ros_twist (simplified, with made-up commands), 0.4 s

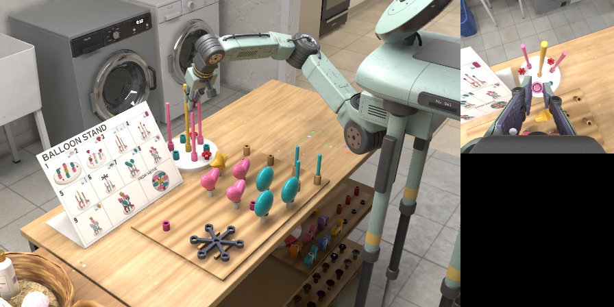R 760 190 271, 47 -17 -87, -34 -94 0, 19. Base. Camera -307 1350 1068, 52 -66 -54, -79 -62 -1

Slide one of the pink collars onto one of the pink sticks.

twist: {linear: {x: 0.005, y: -0.007, z: -0.030}, angular: {x: 0.00, y: 0.00, z: 0.00}}
gripper: {position: 0.000}
cmd_vel: {linear: {x: 0.000, y: 0.000}, angular: {z: 0.000}}
